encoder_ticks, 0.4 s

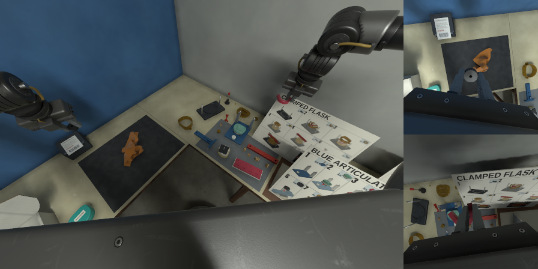R joints 118 50 -122 104 -76 -5 0, 557 -445 321, 27 -21 -94, -63 -78 0, 10. L joints 131 61 -126 128 -78 -5 -4, 463 435 340, 31 14 -94, 41 -91 0, 29. Torso joints 891. Base. Camera 121 -6 725, 56 -5 -83, -9 -100 0
3394,2621,661,3232,1181,1989,2044,10,3534,2744,613,3504,1160,1988,2005,29,891,0,0,2048

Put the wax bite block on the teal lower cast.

3374,2604,662,3231,1187,1979,2072,0,3533,2744,613,3501,1162,1988,2002,23,891,0,0,2048
